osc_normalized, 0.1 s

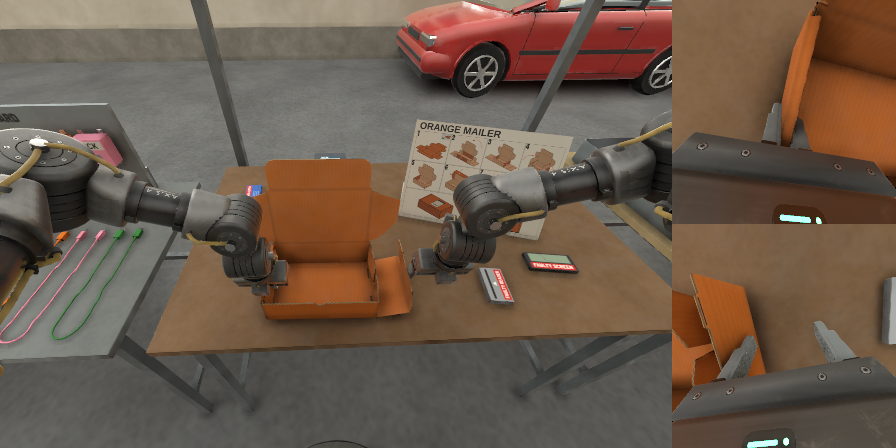R 499 -268 62, 34 -1 -94, -7 -100 -1, 81. L 528 118 30, 34 -2 -94, -7 -100 0, 9. Base. Camera 131 -8 618, 71 -7 -70, -9 -100 0

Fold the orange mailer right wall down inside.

[0.007, 0.078, 0.052, 0.095, -0.012, -0.002, -0.56, 0.000, 0.000, 0.000, 0.000, 0.000, 0.000, 0.92, 0.000, 0.000, 0.000]
